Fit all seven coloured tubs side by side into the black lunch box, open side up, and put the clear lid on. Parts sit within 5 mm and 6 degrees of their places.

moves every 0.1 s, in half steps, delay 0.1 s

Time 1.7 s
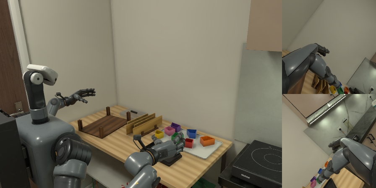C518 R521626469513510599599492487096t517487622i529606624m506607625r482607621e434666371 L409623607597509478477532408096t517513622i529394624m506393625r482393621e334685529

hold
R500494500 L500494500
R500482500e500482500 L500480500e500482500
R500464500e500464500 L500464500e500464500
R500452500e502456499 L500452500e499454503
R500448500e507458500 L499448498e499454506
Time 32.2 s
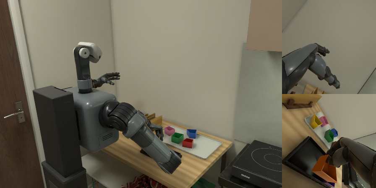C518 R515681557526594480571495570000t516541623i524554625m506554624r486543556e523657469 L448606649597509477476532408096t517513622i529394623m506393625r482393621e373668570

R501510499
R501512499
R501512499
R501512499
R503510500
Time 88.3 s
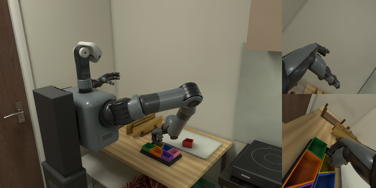C518 R514692565496600504438494578000t517541623i524555624m506552624r486543556e548584484 L448606648597509477476532408096t517513622i529394623m506393625r482393621e373667570

Rt500502500i500499500m500499500
Rt500499500i500501500m500501500
Rt500499500i500502500m500502500
Rt500499499m500502499
Rt500498500i500502500m500502500
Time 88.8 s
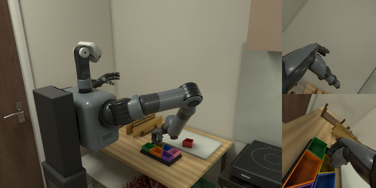C518 R514692565496600504438494578001t517538624i524557624m506554625r486543556e548584484 L448606649597509477476532408096t517513622i529394623m506393625r482393621e373667570

Rt500493500i501508500m500510500r500499503
Rt500493500m500509500r500499505
Ri500504500m500506500r500500506
Rt500498500r500499505
Rr500499505
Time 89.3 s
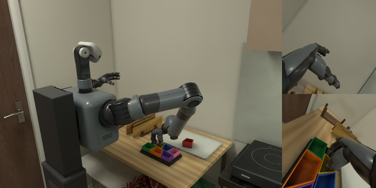C518 R514692565496600504438494578016t517531623i525564624m506563624r487542562e548584484 L448606649597509477476532408096t517513622i529394623m506393625r482393621e373667570

hold
Rr500499503
R500498500
R500492500
R500480500
R500466500500504500500
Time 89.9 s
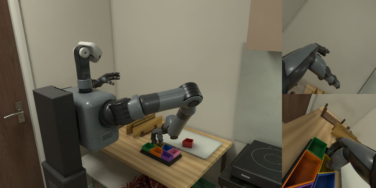C518 R514692565496600504438494578016t517530623i525563624m506563625r487540567e548584484 L448606649597509477476532408096t517513622i529394623m506393625r482393621e373667570

R503452500500514500500
R511450500500524500500
R524460501500530500500
R534472502500534500500
R538480504500538500500
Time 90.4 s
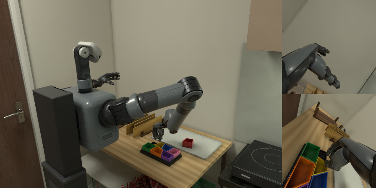C518 R517681565497600505451494587016t517530623i525563624m506563625r487540567e546576478 L448606648597508477476532408096t517513622i529394623m506393625r482393621e373667570

R537484502500538500500
R535490501500536500500
R534492502500536500500
R531494502500538500500
R528496503500538500500
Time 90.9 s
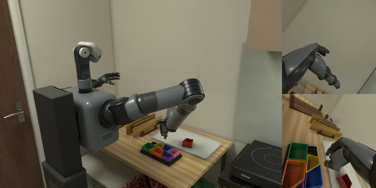C518 R527677566498600505483494598016t517530623i525563624m506563625r487540567e546577470 L448606648597509477476532408096t517513622i529394623m506393625r482393621e373667570

R528498500500536500500
R527496501501536499500
R525496503501536499500
R525498503500538500500
R525500503500538500500e501504507
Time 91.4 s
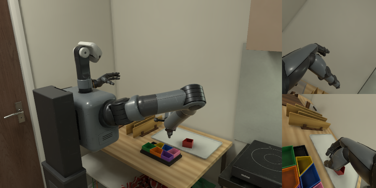C518 R534676567501600506518494598016t517530623i525563624m506563625r487540567e547581466 L448606648597509477476532408096t517513622i529394623m506393625r482393621e373667570

R523498503500536500500e502502510
R523498503500536500500e502504513
R523500503501538499500e503504514
R523500503501536499500
R523498503500536500500
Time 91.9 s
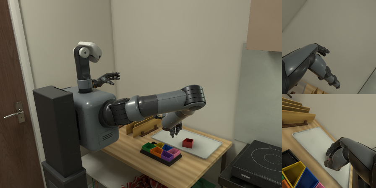C518 R541676568503600506554494584016t517530623i525563624m506563625r487540567e548582469 L448606648597509477476532408096t517513622i529394623m506393625r482393621e373668570

R523500503500538500500
R523500503500538500500
R523500503500536500500
R523500503499536499500
R523500503499536499500e499498533
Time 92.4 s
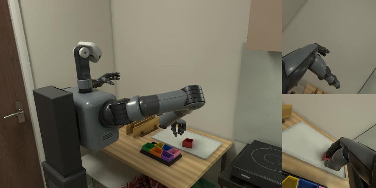C518 R547676569504600505577494564016t517530623i525563624m506563625r487540567e548584474 L448606649597509477476532408096t517513622i529394623m506393625r482393621e373668570

R525500503500536500500e498500534
R525498503500538500500e498500531
R525500503500538500500
R525500503500536500500
R528500503500536500500
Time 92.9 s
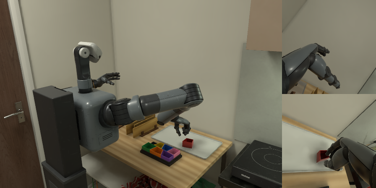C518 R554676569505600503594494534016t517530623i525563624m506563625r487540567e548584482 L448606649597509478476532408096t517513622i529394623m506393625r482393621e373668570

R530500504500536500500
R533502504500538500500
R535502504499538499500
R538504504499536499500e493508535
R540510505500536500500e493510533
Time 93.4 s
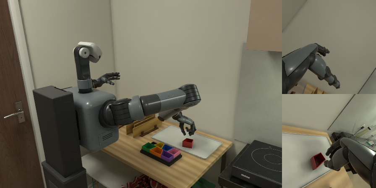C518 R564676570506600500600494496016t517530623i525563624m506563625r487540567e547587491 L448606649597509478476532408096t517513622i529394624m506393625r482393621e373668570

R535516504500534500500e493518533
R527524501500532500500e493522530
R518524501501526499500
R507520501501518499500
R500512500500510500500
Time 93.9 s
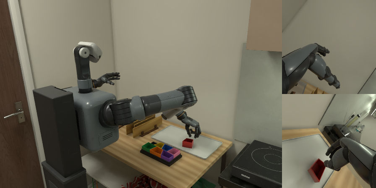C518 R571681571506600499595494469016t517530623i525563624m506563625r487540567e545592498 L448606649597509478476532408096t517513622i529394623m506393625r482393621e373668570

hold
R500500500
hold
hold
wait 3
Re503512494
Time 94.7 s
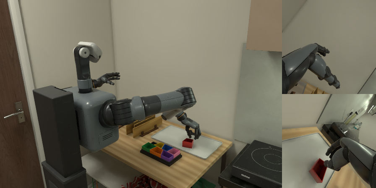C518 R571683571506600499594494465016t517530623i525563624m506563625r487540567e545593500 L448606649597509477476532408096t517513622i529394623m506393625r482393621e373668570

R501500499e510540482
Re511568472
R503502497e507576470
R500504497499500499500e500580475
Re493580476
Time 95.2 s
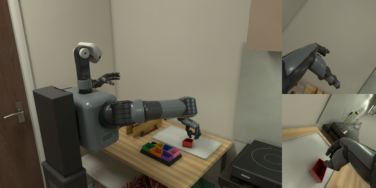C518 R571683571505600499594495465016t517530623i525563624m506563625r487540567e547605494 L448606648597509477476532408096t517513622i529394623m506393625r482393621e373668571

R499504499e487580482
R500502497500500500500e481580485
Re477578489
R500504497e470578493
Re463576500
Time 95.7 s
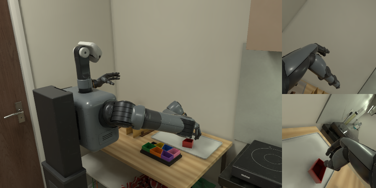C518 R572682571505600499594494465016t517530623i525563624m506563625r487540567e543626489 L448606649597509477476532408096t517513622i529394623m506393625r482393621e373668570

R497504500e459572505
Re455568509
R497504500499500499500e449564515
Re445560519
Re442554522
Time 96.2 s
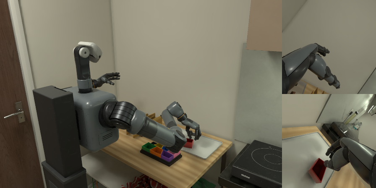C518 R572683571506600499594494465016t517530623i525563624m506563625r487540567e531645491 L448606649597509477476532408096t517513622i529394623m506393625r482393621e373667570

R499502499e456536516
Re479516507
hold
R500500500500500500500
hold
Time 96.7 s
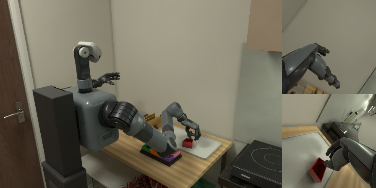C518 R572683571506600499593494465016t517530623i525563624m506563625r487540567e523653494 L448606649597509477476532408096t517513622i529394623m506393625r482393621e373667570

R499500501
R499506501500498500500
R497512503
R499522501499498501500
R497528503500496500500
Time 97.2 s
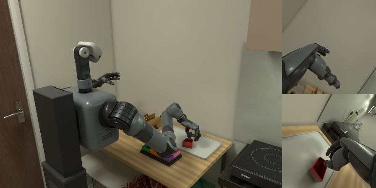C518 R571685571505600498594494466016t517530623i525563624m506563625r487540567e522653494 L448606648597509477476532408096t517513622i529394623m506393625r482393621e373667570

R499528501
R500524500500500500500t500502500i500498500m500497500
R500518500t500505500i500496500m500495500
R500512500i500496500m500495500
Rt500504500i500496500m500495500
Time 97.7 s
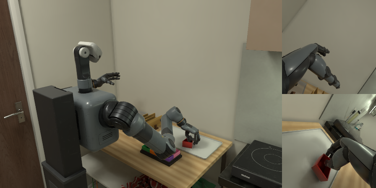C518 R571691572506600498594494467010t517533623i525561624m506559625r487540567e521654493 L448606649597509477476532408096t517513622i529394623m506393625r482393621e373667570

R499502499t500504500i500496500m500495500
Rt500504500i500495500m500495500
Rt500504500i500495500m500495500
Ri500495500m500499500
Rt501507498i500497499m500497498
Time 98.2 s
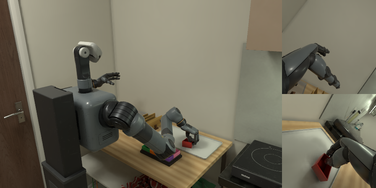C518 R571691572506600499594494467000t517538624i524555625m506553625r487540567e521654493 L448606649597509477476532408096t517513622i529394623m506393625r482393621e373667570

Rt503521491i499491495m500490494r500500497
Rt505533483i499485492m500484490
Rt505534482i499483492m500483490r500500497
Ri499482492m500483490r500500497
R500498500r500500497
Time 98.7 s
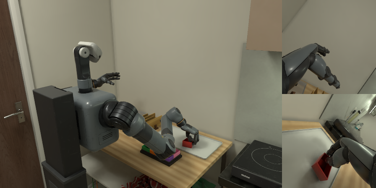C518 R571691572506600498594494467000t517541623i524555624m506552624r487540563e521654493 L448606649597509477476532408096t517513622i529394623m506393625r482393621e373667570

R500484500r500500497
R500468500r500500497
R500446500500496500500
R497432500500492500500r500501498
R487436502500480500500e518490484
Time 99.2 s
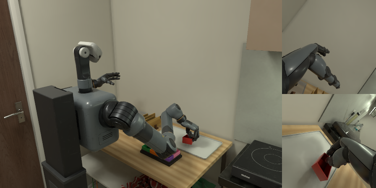C518 R571683572506600499595494469000t517541623i524554624m506552624r487540559e522653493 L448606649597509477476532408096t517513622i529394623m506393625r482393621e373667570

R475454503500468500500e517496472
R465470502500464500500r500501499
R460478503499464501500
R460486503499462501500
R463490503500462500500
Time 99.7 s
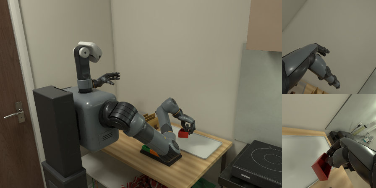C518 R563673572506600500600494498000t517541623i524554624m506552624r487542557e525653487 L448606648597509477476532408096t517513622i529394623m506393625r482393621e373667570

R465494502501464501500
R467496502501464501500
R467496502500464500500
R470496502499464501500e510494467
R472496503499462501500
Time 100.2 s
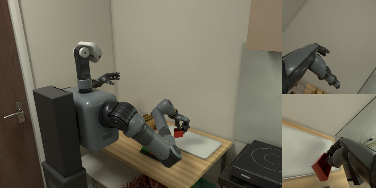C518 R553671573506600502595494532000t517541623i524554624m506552624r487542557e525654478 L448606648597509477476532408096t517513622i529394623m506393625r482393621e373667570

R473498502501462501500
R472500500501464501500
R473498502500464500500
R475500503500464500500
R476500502501464501500
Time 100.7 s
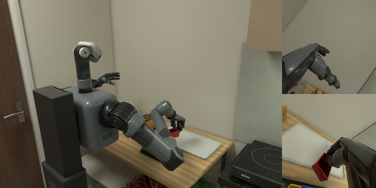C518 R546671573505600504578494562000t517541623i524554624m506552624r487542557e527653470 L448606648597509477476532408096t517513622i529394623m506393625r482393621e373667570

R477498500500464503500
R476498502499462501500
R476498502500462500500e512484479
R476500502501464501500e512484479
R477500500501464501500
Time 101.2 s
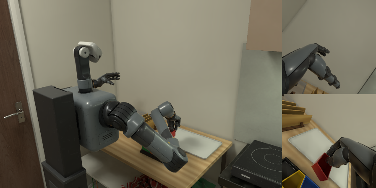C518 R539671574503600505549494587000t517541623i524554624m506552624r487542557e530649463 L448606649597509477476532408096t517513622i529394623m506393625r482393621e373668570

R476500502501464501500
R476500502500464500500
R477500503500462500500
R477498503500462503500
R476498502500464503500
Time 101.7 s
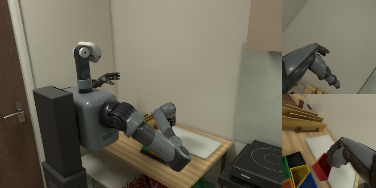C518 R533671574501600506520494598000t517541623i524554624m506552624r487542557e532646460 L448606649597509477476532408096t517513622i529394623m506393625r482393621e373668570

R475498503500464500500
R473498502500464500500
R473498502501464501500i498481491r500501499
R473500502501462501500
R472500503499462501500
